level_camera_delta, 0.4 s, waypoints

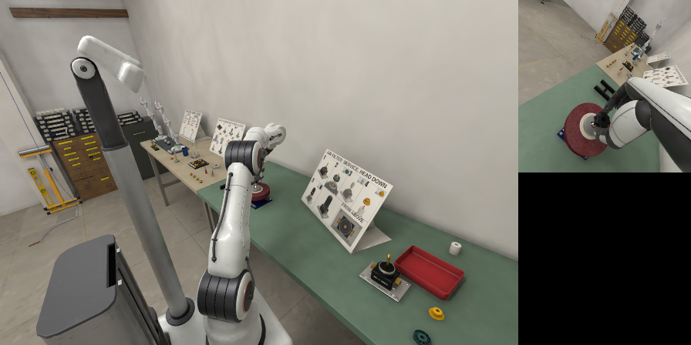R -77 574 1089, -1 100 0, -76 -1 65, 19, tips 21 39 176, 21 95 178, 9 64 89, -14 61 79, -31 59 72. Base. Camera 715, -4 44 89, 100 10 0

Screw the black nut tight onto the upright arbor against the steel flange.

R497508500498500502485t501513497i502486497m500500500r500500500l501500500 B500500500
